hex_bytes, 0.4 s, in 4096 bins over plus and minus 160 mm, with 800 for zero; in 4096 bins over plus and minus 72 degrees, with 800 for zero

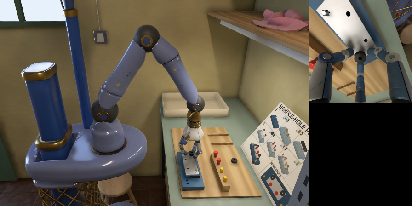R 167 670 822, 0 100 0, -45 0 89, 35, tips 0 -25 146, 22 13 147, -22 13 147. Base. Camera 744, 0 45 89, 100 1 0

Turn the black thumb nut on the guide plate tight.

80A8027FC7FB8032E6D5E80082F8007C17DA7FF83B7DD800800800800
